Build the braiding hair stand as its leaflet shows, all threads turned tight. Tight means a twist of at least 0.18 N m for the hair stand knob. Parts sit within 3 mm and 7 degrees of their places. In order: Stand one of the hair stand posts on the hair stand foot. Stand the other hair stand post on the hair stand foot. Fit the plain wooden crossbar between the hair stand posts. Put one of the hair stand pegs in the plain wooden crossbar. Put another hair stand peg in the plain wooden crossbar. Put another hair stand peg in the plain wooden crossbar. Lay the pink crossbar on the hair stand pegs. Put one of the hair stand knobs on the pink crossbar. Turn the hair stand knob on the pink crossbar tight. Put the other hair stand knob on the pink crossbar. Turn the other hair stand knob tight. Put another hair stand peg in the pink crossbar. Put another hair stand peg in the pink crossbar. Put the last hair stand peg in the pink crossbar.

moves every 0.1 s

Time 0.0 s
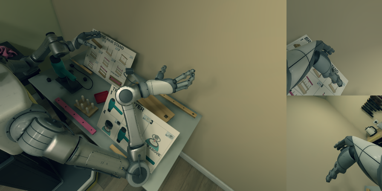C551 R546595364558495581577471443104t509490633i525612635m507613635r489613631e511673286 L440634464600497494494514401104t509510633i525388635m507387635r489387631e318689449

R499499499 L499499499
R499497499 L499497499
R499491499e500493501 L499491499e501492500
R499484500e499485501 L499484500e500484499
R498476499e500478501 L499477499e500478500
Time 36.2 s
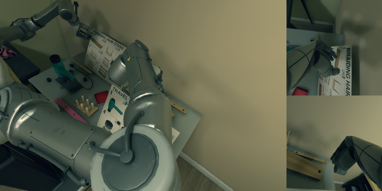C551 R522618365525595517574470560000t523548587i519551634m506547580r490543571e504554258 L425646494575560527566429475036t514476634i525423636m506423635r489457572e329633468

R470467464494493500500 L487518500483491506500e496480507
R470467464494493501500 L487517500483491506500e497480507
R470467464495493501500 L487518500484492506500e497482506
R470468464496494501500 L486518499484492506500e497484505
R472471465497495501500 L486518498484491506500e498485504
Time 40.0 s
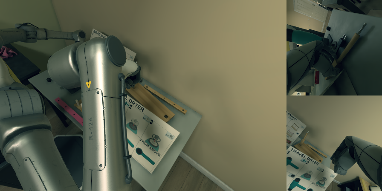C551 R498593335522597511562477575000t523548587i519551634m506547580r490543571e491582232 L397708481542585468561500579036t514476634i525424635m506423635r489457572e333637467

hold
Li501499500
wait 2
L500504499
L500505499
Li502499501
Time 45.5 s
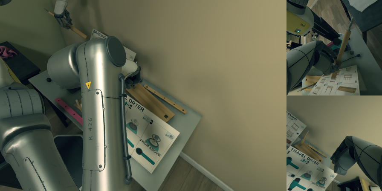C551 R498593335522597511563477575000t523548587i519551634m506547580r490543571e491582232 L396621483526594521532471590015t516465634i525434636m506435635r489453560e316586473

L497444508496489492500t499478492
L497445511496489491500t499478492m500510495
L496446516496488491500t499478492
L495452522496487491500t499478492
L493471533496487491500t499478492
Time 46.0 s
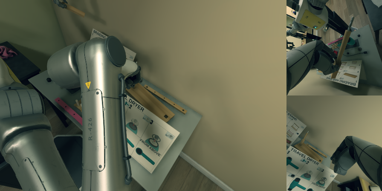C551 R498593335522597511562477575000t523548587i519551634m506547580r490543571e491582232 L394595491537591520507475597015t516465634i525434636m506435634r489453560e315578471

L492494541496487491500t499478492
L492521539496487491500t499478492
L493540532496487491500t499478492
L494551524496486490500t499479492
L495555519496486490500t499479492
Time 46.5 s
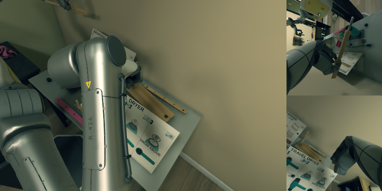C551 R498593335522597511562477575000t523548587i519551634m506547580r490543571e491582232 L391610508546586523481485597015t516465634i526434636m506435634r489453560e308585470

L495556514496486490500t498479492
L497556512496487490500t498478492
L497557510496487490500t498478493
L497558509496487491500t498479493
L497558507496487491500t498479492
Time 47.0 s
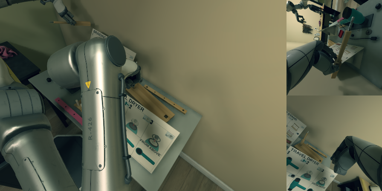C551 R498593335522597511562477575000t523548587i519551634m506547580r490543571e491582232 L390638515554579528457497590015t516466634i525434636m506435634r489453560e297599466

L497559505496488491500t498478492
L497559503496488491500t498478492
L498559503496488491500t498478492
L498559502496489492500t498478492
L498559501497489492500t498478492
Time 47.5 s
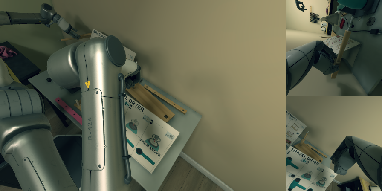C551 R498593335522597511562477575000t523548587i519551634m506547580r490543571e491582232 L389668518559573534440512579015t516466634i525434636m506435634r489453560e292618460

L499559500497489493500t498479492
L499559499497490494500t498479492
L499554498498492494500t497479493
L499549498499493495500t497479493
L499537498499495497500t497479493
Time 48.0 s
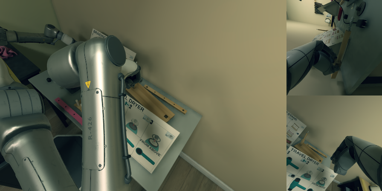C551 R498593335522597511562477575000t523548587i519551634m506547580r489543571e491582232 L389695519562568540431522569015t516466634i525434636m506435634r489453560e294639453

L500525498499496498500t497478492
L500512498t497478492i498513495
Lt497478492
Lt497478492
Lt497478492
L500500499t497478492
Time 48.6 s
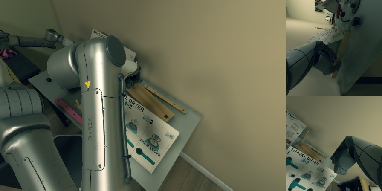C551 R498593335522597511562477575000t523548587i519551634m506547580r490543571e491582232 L389699519561568541430524567015t516466634i526434635m506435634r489453560e296644451

Lt497478492
L500500499t497478492
L499505499t497478492
L499511499t497479492
L499514499t497479493
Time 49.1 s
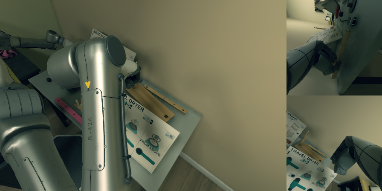C551 R498593335522597511562477575000t523548587i519551634m506547580r490543571e491582232 L389703519562568541430524567015t516466634i526434635m506435634r489453560e297645451

L500513499t496479493
L500510499t496479493
L500506499t496478492
Lt496478492
Lt496478492
L499500499t496478492
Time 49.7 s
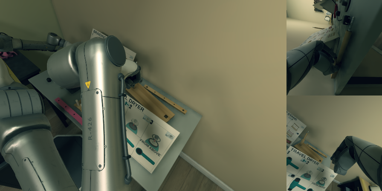C551 R498593335522597511562477575000t523548587i519551634m506547580r490543571e491582232 L389707519561568541430524567015t516466634i526435635m506435634r489453560e299648451

Lt496478492
Lt496478492
Lt496478492
Lt497484495i498510497m500507497
L500500500t499494499i499503499m500503499
Lt500501500i500499500m500499500
hold
Lt500501500m500499500
Lt500501500i500499500m500498500
Lt500503500i500497500m500496501
Lt499507500i500491500m500491501r500501503
Lt499509500i500490500m500486501r500503506
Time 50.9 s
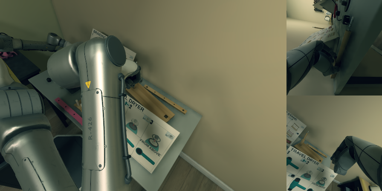C551 R498593335522597511562477575000t523548587i519551634m506547580r490543571e491582232 L389707519561568541430524567025t515471634i526429636m506430635r489453561e299648451

Lt499506500m501491500r500503507
Lr500502507
Lr500501505
L499499499500500501500
L500497499500500505500r500500502
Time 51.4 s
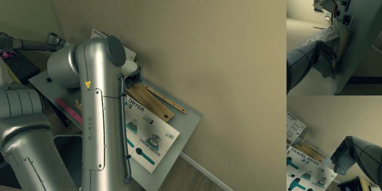C551 R498593335522597511562477575000t523548587i519551634m506547580r490543571e491582232 L389707519561568541430523567040t514477634i526421636m507421635r489457570e299648451

L501495498499500509500
L501494498498501513500
L501493498498501515500
L502492499498501516500
L502493498498501516500
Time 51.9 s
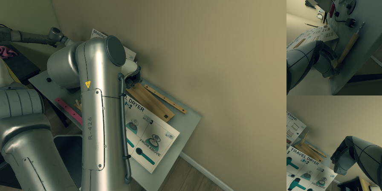C551 R498593335522597511563477575000t523548587i519551634m506547580r490543571e491582232 L390706518545581538426509567040t514477634i526421636m507421635r489457571e299637457

L501495499498501513500
L500496499499500509500
L499497499499500505500
hold
hold
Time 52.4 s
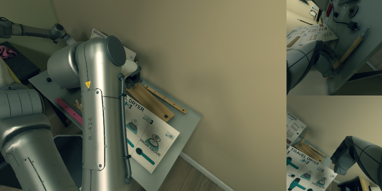C551 R498593335522597511562477575000t523548587i519551634m506547580r490543571e491582232 L389705518533587536426500567040t514477634i526421636m507421635r489457571e302630462

hold
hold
L501503500
L501507501
L501508501
L501507501
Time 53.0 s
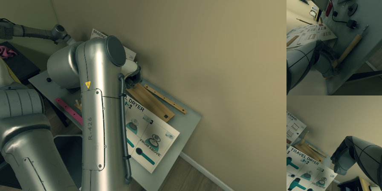C551 R498593335522597511563477575000t523548587i519551634m506547580r490543571e491582232 L390707518533587535426500568040t514477634i526421636m507421635r489457571e303632462

L500504500
L500503499
hold
hold
hold
L499504500i501498500
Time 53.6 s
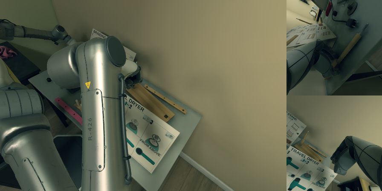C551 R498593335522597511562477575000t523548587i519551634m506547580r490543571e491582232 L390708518533587535426501568039t514477634i525423635m507421635r489457571e304632462

L499505500
hold
L498505500
Li501497501
hold
L499504500t500499500i501498501m500501500
L500503501498500504500t501496501i501503501m500504501
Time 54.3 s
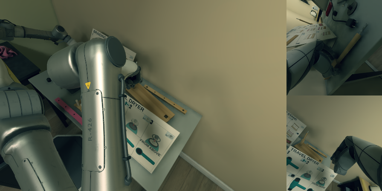C551 R498593334522597511563477575000t523548587i519551634m506547580r490543571e491582232 L390708518534587535426501567039t514477634i525422635m507421635r489457571e304633462

L500502501496500506500t501496500
L500502501497500505500t501496500i501504500m500505500
Lt501495500i500506500m500506500
L498502500m500506500
Lt501496500m500505500
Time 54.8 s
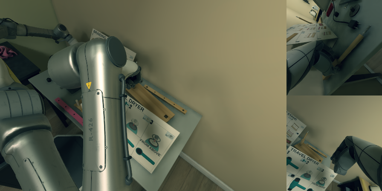C551 R499593334522597511563477575000t523548587i519551634m506547580r490543571e491582232 L391708518529591531426501568027t515470634i525425636m507429636r489457571e308631463

Lt501496500i500507500m500506500
Lt501496500i500507500m500506500
Lt500501500i500508499m500503500
Li500509499m500500499
Li501508499
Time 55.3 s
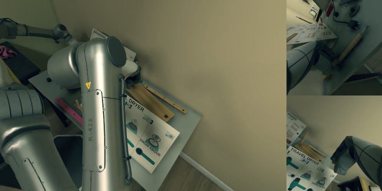C551 R499593334522597511563477575000t523548587i519551634m506547580r490543571e491582232 L390708518529591531426501568021t515470635i525432636m507433636r489457571e307631463

L498500501
L498498500t500498500i500503499m500501500
L498493499t501488497i499505498m499505498r500500499
L498485497t502479494i498508497m499509497r500500497
L498477496t502480494
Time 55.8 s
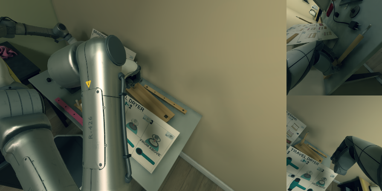C551 R498593335522597511562477575000t523548587i519551634m506547580r490543571e491582232 L390705518529591531426500567018t515468634i526435635m507434635r489457570e306629464

L498470496500501501500t502482495i498509497m500508497r500500497
L498461496499500502500t502482495r500500497
L498453495499499503500t502481494i499510497m500509496r500500497
L497448491499499503500t502479493i499511496m499510495r500500497
L496446487499499504500t502476492i498512496m499511495r500499497
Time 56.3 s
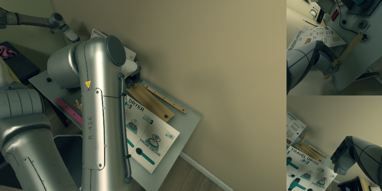C551 R498593335522597511563477575000t523548587i519551634m506547580r490543571e491582232 L389685516525592531426497567017t516468634i526435636m507434635r489457565e299614465

L494446483499499504500t502475492i497513496m499512495r500499497
L493448479499499504500t502475492r500499497
L491450475499499504500t502475491i498513495
L489451472499499505500t502475491r500499498
L488453469499499504500t502476491
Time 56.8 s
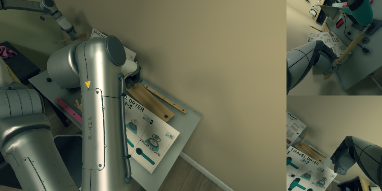C551 R498593335522597511563477575000t523548587i519551634m506547580r490543571e491582232 L385659505517594531424492565016t516468634i526436636m507435635r489455561e290594462

L488456468498499504500t502475491r500498499
L489460470498499503500t502476491
L491464474499500503500t502476492
L493472481499500502500t502476492
L495480488t502476492
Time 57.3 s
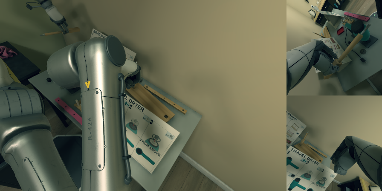C551 R498593335522597511563477575000t523548587i519551634m506547580r490543571e491582232 L380640491511595531424488564016t516468634i526436635m507435635r489453560e283580456

L498489494t502475492
Lt502475492
Lt502475492
Lt502475491
Lt502475491
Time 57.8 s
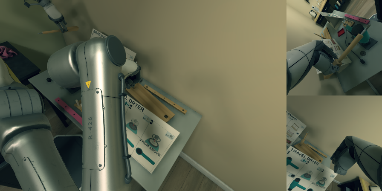C551 R498593335522597511563477575000t523548587i519551634m506547580r490543571e491582232 L380637490511595529424489564016t516468634i526436635m507435635r489453560e283579455

Lt502475491 B500494500
Lt502475491 B501484500
Lt502475491 B502472500
Lt502475491 B503461500
Lt502476491m499512494 B503451500
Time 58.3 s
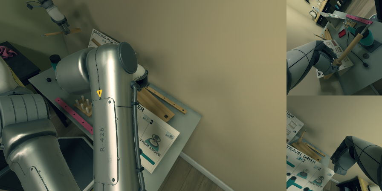C551 R506593329523597510562477575000t523548587i519551634m506547580r490543571e499583226 L387637484511595529424489564016t516468634i526435635m507435635r489453560e291579449

Lt502476491 B503444500
L499499498t502476491 B503438500
Lt502475492i498512496 B504433500
Lt502475492 B504431500
Lt501475492 B504431500
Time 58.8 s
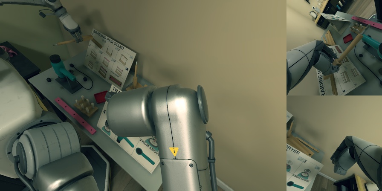C551 R532593309522597511562477575000t523548587i519551634m506547580r490543571e525582206 L413637464511595529424489564016t516468634i526435636m507435635r489453560e316579429

Lt501475492 B504433500
Lt501475492 B504437500
Lt501475491 B503444500
Lt501475491 B503453501
Lt501475491 B502463501
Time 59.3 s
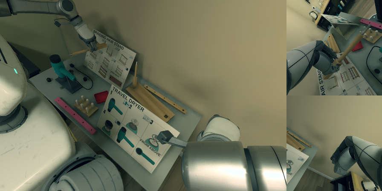C551 R557593289522597511562477575000t523548587i519551634m506547580r490543571e550582187 L438637444510595530424488564016t516468634i526435636m507435635r489453560e340579410

Lt501475491 B502474500
Lt501475491 B501486499
Lt501475491
Lt501476491
Lt501476491
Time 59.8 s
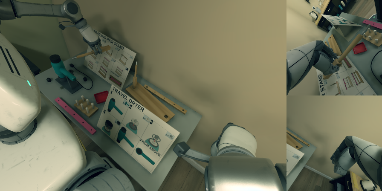C551 R562593286522597511562477575000t523548587i519551634m506547580r490543571e555582183 L443637440511595529424489564016t516468634i526435636m507435635r489453560e346579406

Lt501476491
Lt501475492
Lt501476492
Lt501476492
Lt501475492
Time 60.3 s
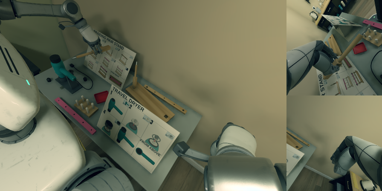C551 R562593285522597511562477575000t523548587i519551634m506547580r490543571e555582183 L443637440511595529424489564016t516468634i526435636m507435635r489453560e346579406

Lt501475492
Lt501475491
L501498499501501500500t501475491
L505494502505505499500t501475491
L510489505509510499500t501475491
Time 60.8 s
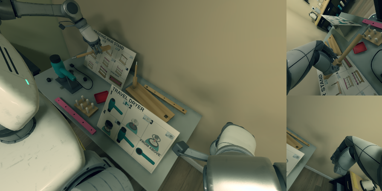C551 R562593286522597511562477575000t523548587i519551634m506547580r490543571e555582183 L444636441512594532426487566016t516468634i526435636m507435635r489453560e347579406

L514489507511513498500t501475491
L516491508512514498500t501475491
L516492507513514498500t501476491
L517492506513515498500t501476491
L517493505513515497500t501476491
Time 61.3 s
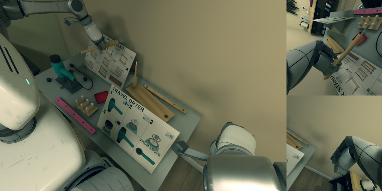C551 R562593286522597511562477575000t523548587i519551634m506547580r490543571e555582183 L453632446524585546443473578016t516468634i526435636m507435635r489453560e352582410

L517495505513514497500t500475492
L517494505513514498500t500476492
L518494504513515498500t500476492
L519495503513515498500t499482495i498509497m500508497
L519495503513514498500t499483495
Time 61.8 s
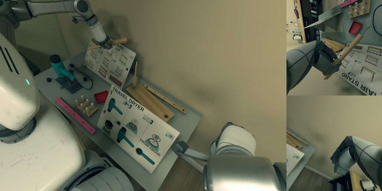C551 R562593286522597511562477575000t523548587i519551634m506547580r490543571e555582183 L463629450541572556464456582017t516468634i526436636m507435635r489453560e358585414

L519495502513514498500t499482495
L519495501513515498500t499482494
L519495500513515498500t499482494
L519495499513514498500t499482494m499508496
L520495499513514498500t499482495
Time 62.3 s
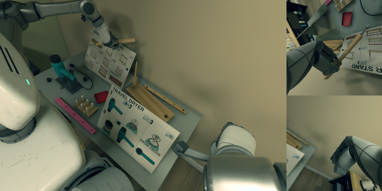C551 R562593286522597511562477575000t523548587i519551634m506547580r490543571e555582183 L474626451558557558484438577017t516468634i525435636m507435635r489453560e364588418

L521495498513515498500t499482495
L520495497513515498500t499482495
L520495496513514498500t499482494
L520495496513514498500t499481494m500509496
L521496495513514498500t499482494m500508496
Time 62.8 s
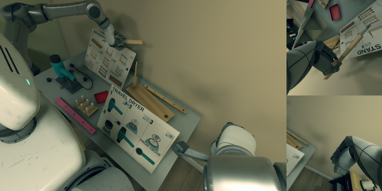C551 R562593286522597511562477575000t523548587i519551634m506547580r490543571e555582183 L486624450574543552501422563017t516468634i525435636m507435635r489453560e370590421

L520496494513514498500t499481494
L520496493513514498500t499482495
L520495493513514498500t499481494
L521496491513514498500t499479493i498511496m499510496
L521496491513514498500t500476492i498512496m499511496
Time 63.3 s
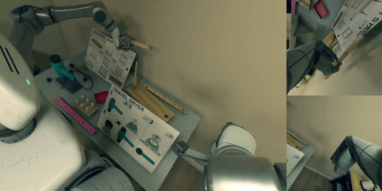C551 R562593286522597511562477575000t523548587i519551634m506547580r490543571e555582183 L498622447587530540512410541017t516468634i525435636m507435635r489453560e377593423

L520497490514514498500t500475491m499511495
L520497490514514498500t500475492
L520497488513514498500t499482494i499509497m499508496
L519497488513514498500t499483495
L519498487513514498500t499480494i498510497m499509496
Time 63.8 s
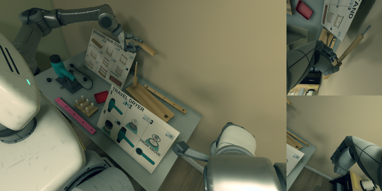C551 R562593286522597511562477575000t523548587i519551634m506547580r490543571e555582183 L509620441595520523517402514017t516468634i526435636m507434635r489453560e384596425

L519498487514514498500t499478492i498511496m499511495e514501503
L519498486514514498500t500475491i498513495m499512495
L519499486514513497500t500475491
L518500485513513497500t499476492m500512495
L518500484514513498500t499476492
